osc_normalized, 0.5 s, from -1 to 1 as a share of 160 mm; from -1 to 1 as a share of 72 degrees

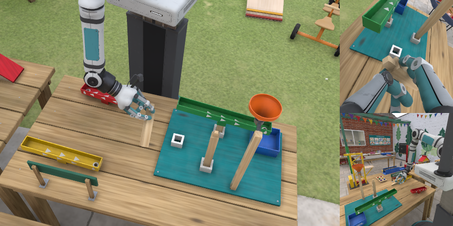R 430 248 179, -23 77 -60, 90 -6 -42, 43, tips 0 28 100, 20 -5 150, 20 22 152, -20 23 152, -19 -6 149. Base. Camera 1148 638 1193, -58 -24 -78, -45 89 6

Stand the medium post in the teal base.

[-0.083, 0.435, 0.111, 0.011, 0.401, -0.252, 0.65, 0.000, 0.000, 0.000, 0.000, 0.000, 0.000, 0.000, 0.000, 0.000, 0.000, 0.000, 0.000, 0.000, 0.000, 0.000, 0.000, 0.000, 0.000]
